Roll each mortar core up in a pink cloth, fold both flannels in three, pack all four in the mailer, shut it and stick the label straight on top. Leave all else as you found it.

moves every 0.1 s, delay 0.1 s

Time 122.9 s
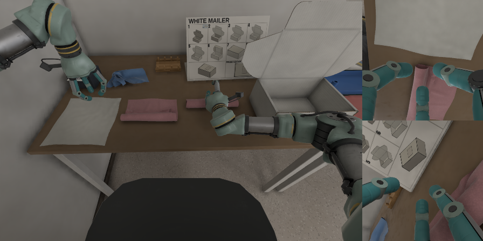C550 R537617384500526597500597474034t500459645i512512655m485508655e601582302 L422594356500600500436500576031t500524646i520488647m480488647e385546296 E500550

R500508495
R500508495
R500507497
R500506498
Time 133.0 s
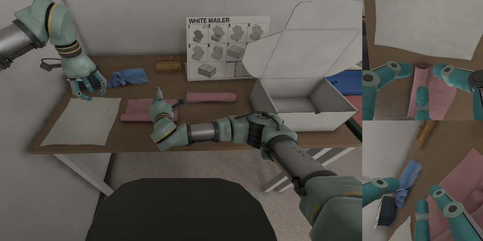C550 R477613366479526594500596474034t500459645i512512655m485508655e559592311 L422594356500600500436500577031t500524646i520488647m480488647e386546296 E500550

R480509480e478510494
R488506487
hold
hold
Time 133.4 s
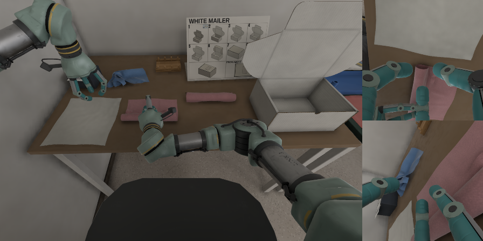C550 R469617359479525594500597474034t500459645i512512655m485508655e551596308 L422594356500600500436500577031t500524646i520488647m480488647e386546296 E500550

hold
R500502499
R498505499
R497507499
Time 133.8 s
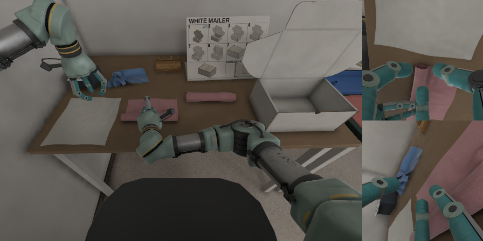C550 R468617359479525594500597474034t500459645i512512655m485508655e550597308 L422594356500600500436500577031t500524646i520488647m480488647e386546296 E500550

R497507499
R498507499
R499507498
R501506498
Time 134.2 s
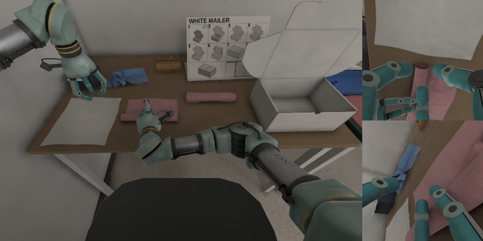C550 R467620359479525594500597474034t500459645i512512655m485508655e549598307 L422594356500600500436500577031t500524646i520488647m480488647e386546296 E500550

R501506499
R501505504
R501503508500500500500
R501502511
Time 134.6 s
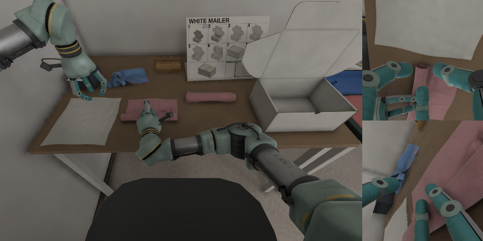C550 R467622360479525595500597475031t500459645i512505654m485507655e549598307 L422594356500600500436499576031t500524646i520488647m480488647e386546297 E500550

R501502512
R501503513
R501502512
R501502512t500499500
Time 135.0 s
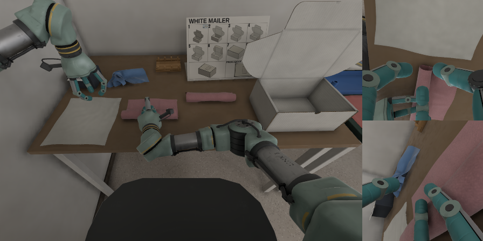C550 R467622365479525595500597475030t500459645i512504654m485506655e549596308 L422594356500600500436500576031t500524646i520488647m480488647e386546297 E500550

R501504512
R501503513
R501503512
R501503512t500499501
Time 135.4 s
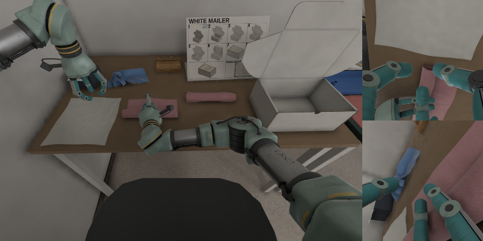C550 R466622369479525595500597475030t500458645i511504654m485506655e548594310 L422594356500600500436500577031t500524646i520488647m480488647e386546297 E500550

R501503512
R502503513
R502503513
R502503513
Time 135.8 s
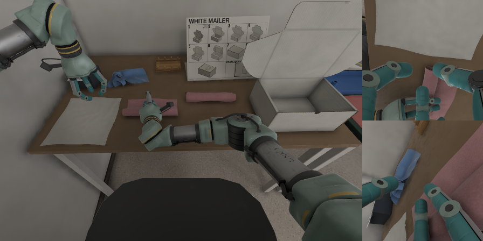C550 R466622374479525594500597474031t500457646i511504654m485506655e547592311 L422594356500600500436500576031t500524646i520488647m480488647e386546297 E500550

R502504512t500501499
R502504512e494493503
R502505512t500501499
R502505512t500501499
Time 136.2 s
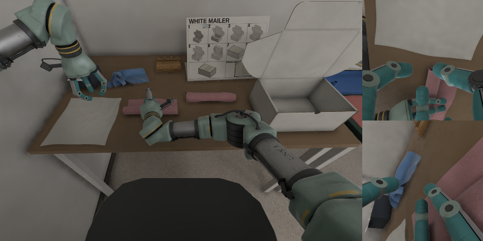C550 R466622379479525594501597474031t500458645i511505654m485507655e546590312 L422594356500600500436499577031t500524646i520488647m480488647e386546297 E500550

R502505512
R502505512
R502505512
R502505512t500499501
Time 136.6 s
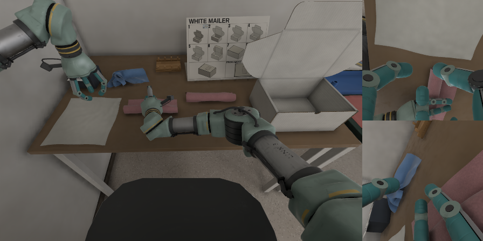C550 R466623383479526594500596474031t500459644i511506655m485506655e545587313 L422594356500600500436499577031t500524646i520488647m480488647e386546297 E500550

R502505512
R502504512t500499501
R502504511
R502503507
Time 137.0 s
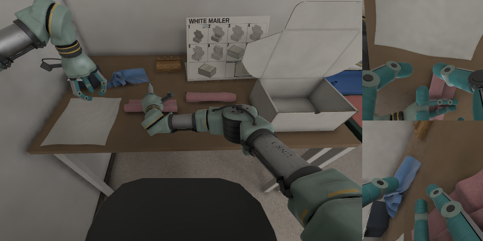C550 R466623388479526594501596473032t500458646i512508655m485506655e543586313 L422594356500600500436500577031t500524646i520488647m480488647e386546297 E500550

R502503503
hold
Rt500501499
hold
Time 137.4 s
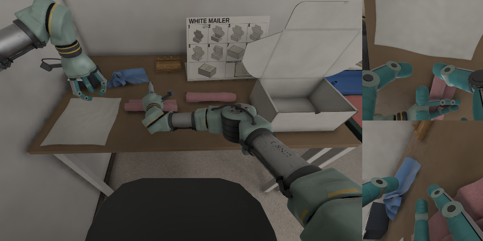C550 R466624390479526594501596473033t500458645i512509655m485507655e542585313 L422594356500600500436500577031t500524646i520488647m480488647e386546297 E500550

Rt500502499
R502500498
R502497498
R502493498
R501488497t500499500
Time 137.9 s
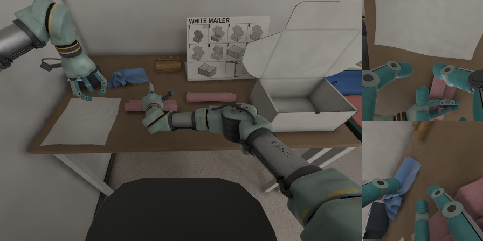C550 R467623390479526594501596473032t500460644i512511655m485508655e543585313 L422594356500600500436500577031t500524646i520488647m480488647e386546297 E500550

R501484494
R501481489t500499501
R502483483
R502486477
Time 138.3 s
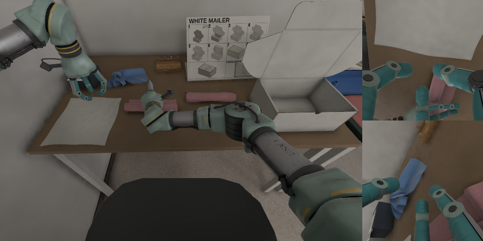C550 R467618387479525594500597474034t500459645i512512655m485508655e544584313 L422594356500600500436500577031t500524646i520488647m480488647e386546296 E500550

R502492472500504499500
R501496471500507498500
R500500474500509498500t500501499e485514492
R500501480501509498500e483513492
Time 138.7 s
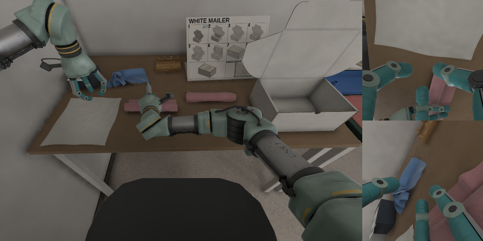C550 R467616378484526595500597474034t500459645i512512655m485508655e546587312 L422594356500600500436500577031t500524646i520488647m480488647e386546296 E500550

R500501488
hold
R501499498500501500500
hold
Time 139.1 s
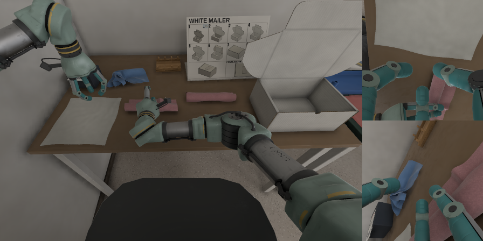C550 R467617375490525596500597475033t500460644i512512655m485508655e542590310 L422594356500600500436500577031t500524646i520488647m480488647e386546296 E500550

hold
R502501499
R502504499t500499500
R503507499
R503508499
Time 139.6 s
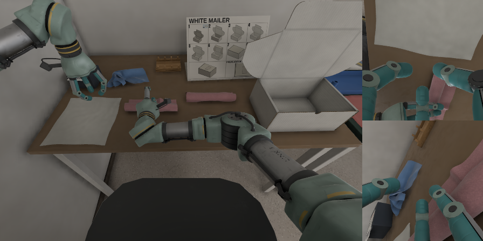C550 R467618374490526596500597474034t500460644i512512655m485508655e542591310 L422594356500600500436500577031t500524646i520488647m480488647e386546296 E500550

R502507499
R501505499
R501504499
R501505499
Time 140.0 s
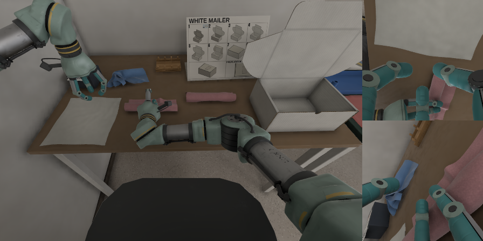C550 R468620374491525596500597474034t500459644i512511655m485508655e542592309 L422594356500600500436500577031t500524646i520488647m480488647e386546296 E500550

R501504503
R501503508
R501502511
R501502512
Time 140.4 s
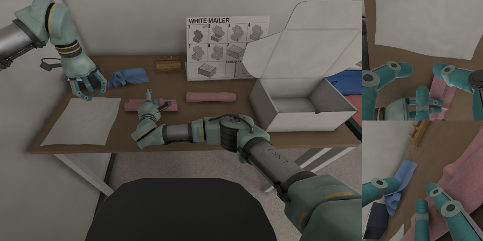C550 R468621376491525596500597475032t500459644i512507655m485508655e541592310 L422594356500600500436499576031t500524646i520488647m480488647e386546297 E500550

R501502512
R501502512t500500501
R501502512
R500502512t500499501
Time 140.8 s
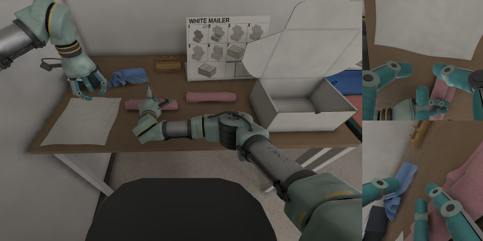C550 R468622381491525596500597475031t500459645i512506655m485506655e540590310 L422594356500600500436500576031t500524646i520488647m480488647e386546297 E500550

R500502512
R500502512
R501502512
R501502512
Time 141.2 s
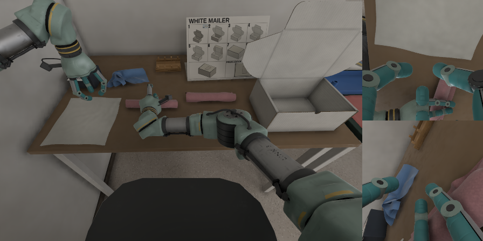C550 R468622385491525596500597474032t500458646i512506655m485506655e539588311 L422594356500600500436500577031t500524646i520488647m480488647e386546297 E500550

R501502512t500501499
R501502511
R501502511t500501499
R501503512
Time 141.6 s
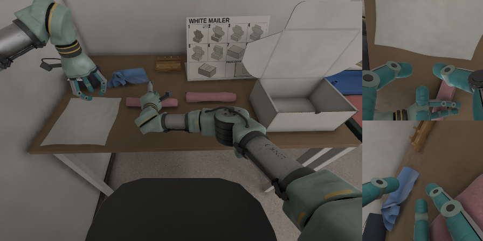C550 R468622390491526596500597474032t500459645i513507655m485507655e537586311 L422594356500600500436500577031t500524646i520488647m480488647e386546297 E500550

R500503512
R500503512
R500503512
R500503511
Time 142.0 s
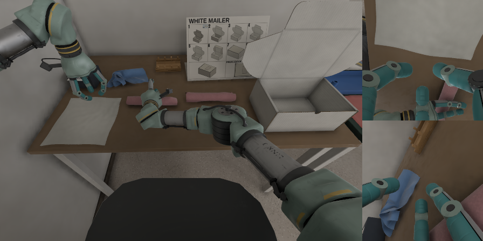C550 R468622395491526596500597474032t500459645i513507655m485506655e535585311 L422594356500600500436499577031t500524646i520488647m480488647e386546297 E500550

R500504511t500499501
R501503511
R501503511
R501503511
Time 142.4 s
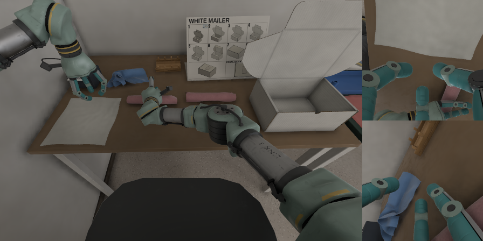C550 R468623400491526596500597474033t500458645i513508655m485506655e532584311 L422594356500600500436500577031t500524646i520488647m480488647e386546297 E500550

R500503511
R501503510
R500502506t500501499
R501502502
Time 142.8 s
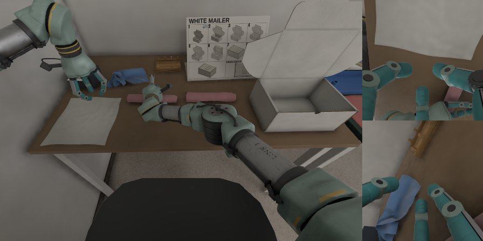C550 R468623404491527596500596473033t500458645i513509655m485506655e528583310 L422594356500600500436499577031t500524646i520488647m480488647e386546297 E500550

hold
Rt500501500
hold
hold
R501499497
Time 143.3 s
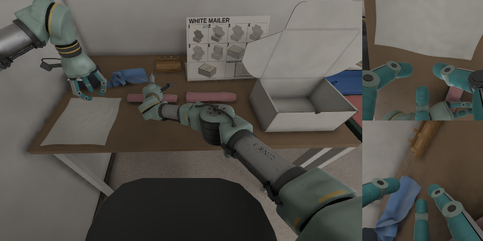C550 R468623406491527596500596473032t500460645i512510655m485507655e527583310 L422594356500600500436500577031t500524646i520488647m480488647e386546297 E500550

R501496497t500499500
R501491497
R501487497
R502483493e504491506
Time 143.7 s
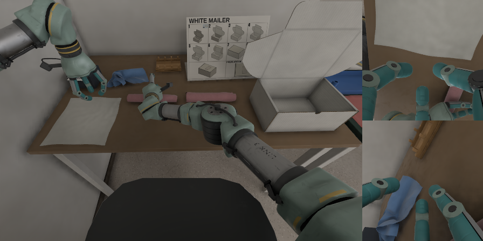C550 R468622405490526596500596473034t500459645i512512655m485508655e528582310 L422594356500600500436500577031t500524646i520488647m480488647e386546296 E500550

R501482488e508491506
R501484481
R502487476
R503493472500497501500
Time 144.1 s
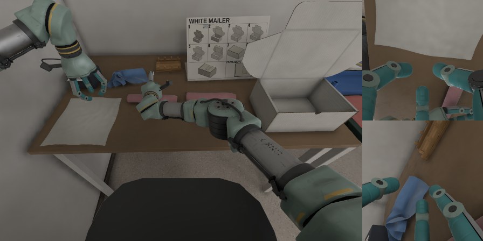C550 R468617401490526596500597474034t500459645i512512655m485508655e532580312 L422594356500600500436500577031t500524646i520488647m480488647e386546296 E500550

R503497471500493502500
R503500476500491502500
R503501481500491502500
hold
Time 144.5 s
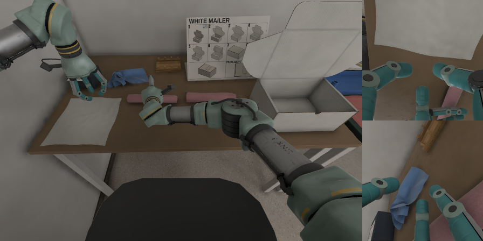C550 R468617392483525595500597474034t500459645i512512655m485508655e542581314 L422594356500600500436500577031t500524646i520488647m480488647e386546296 E500550

R501500494500497501500
hold
hold
hold
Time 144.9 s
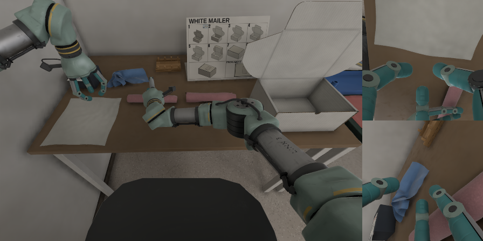C550 R468617390479525594500597474034t500459645i512512655m485508655e545582314 L422594356500600500436500577031t500524646i520488647m480488647e386546296 E500550

R502501498
R503504497
R503507496
R503507496
R502506497
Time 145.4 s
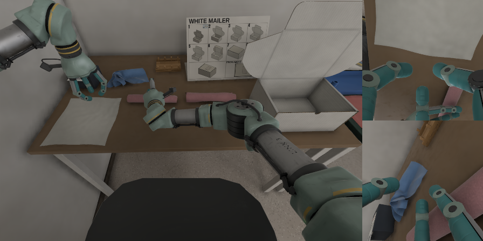C550 R468619389479525594500597474034t500459645i512512655m485508655e546583314 L422594356500600500436500576031t500524646i520488647m480488647e386546296 E500550

R502505498
R501504498
R501505499
R501504503
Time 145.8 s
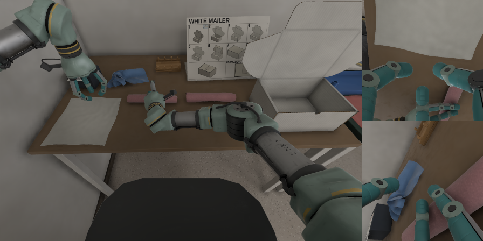C550 R469621389479525594500597474033t500459645i512509655m485508655e546584314 L422594356500600500436500577031t500524646i520488647m480488647e386546296 E500550

R501503508
R501502511
R501502512
R501502512
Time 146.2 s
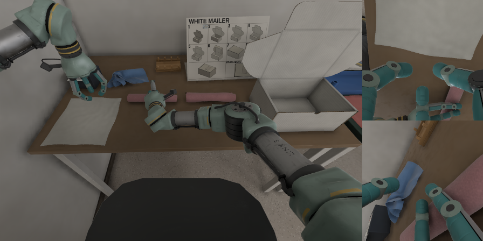C550 R469622392479525594500597474032t500459645i512506655m485508655e544584314 L422594356500600500436500576031t500524646i520488647m480488647e386546297 E500550

R501502511
R501502511
R501501511
R501502511
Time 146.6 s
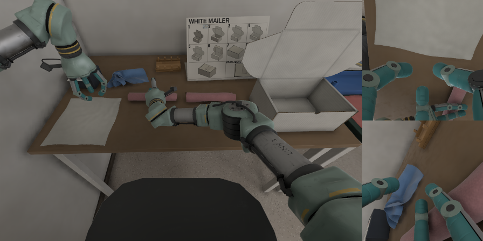C550 R469622396479525594500597474031t500459645i512506655m485507655e542583314 L422594356500600500436500577031t500524646i520488647m480488647e386546297 E500550

R501502512
R501502512
R501502511
R500502511
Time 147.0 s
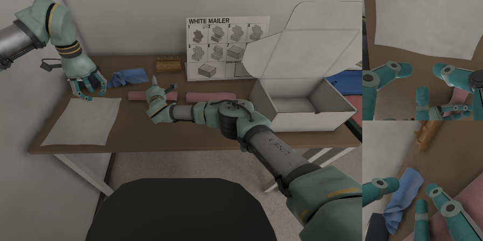C550 R469622401479525594500597474032t500459645i512506655m485507655e539582314 L422594356500600500436499577031t500524646i520488647m480488647e386546297 E500550

R500502511
R500502512
R500503511
R501503511
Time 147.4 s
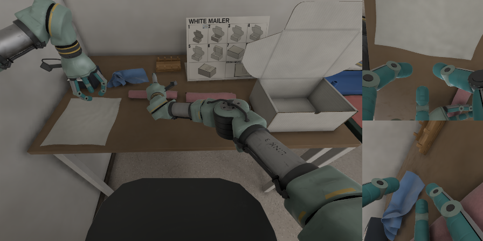C550 R469622406479526594501596474032t500459645i513507655m485507655e536581313 L422594356500600500436499577031t500524646i520488647m480488647e386546297 E500550

R501503511
R500503511
R500503511
R500503510
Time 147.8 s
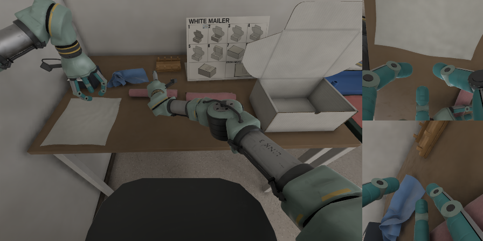C550 R469623411479526594501596474032t500459645i513507655m485507655e531581312 L422594356500600500436499576031t500524646i520488647m480488647e386546297 E500550

R501503509
R501502504
hold
R501501497
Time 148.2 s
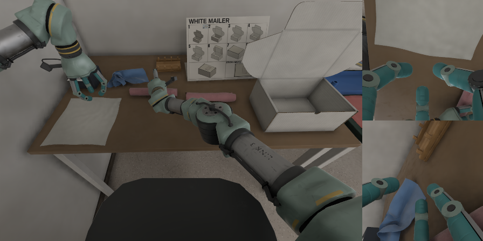C550 R469623415479526594501596473033t500459645i513508655m485507655e524581309 L422594356500600500436500577031t500524646i520488647m480488647e386546297 E500550

hold
hold
R501500496
R501498496
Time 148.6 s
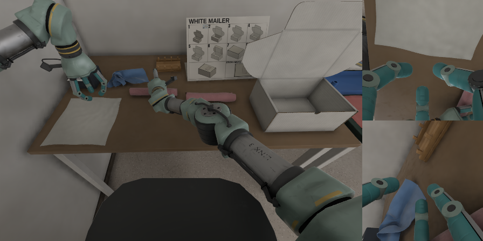C550 R469623415479526594501596473033t500459645i513509655m485507655e524581309 L422594356500600500436500577031t500524646i520488647m480488647e386546297 E500550

R501496496
R501494497
R502492497
R502490497
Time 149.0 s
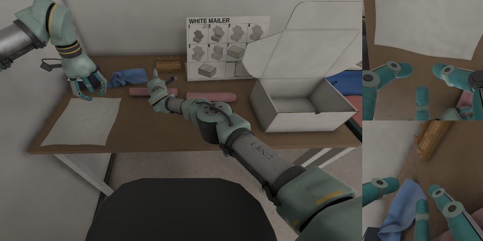C550 R469623415479526594500596473034t500459645i512511655m485508655e525581310 L422594356500600500436500577031t500524646i520488647m480488647e386546296 E500550

R502487495
R502485491
R502485487e516490509
R504485482t500501500
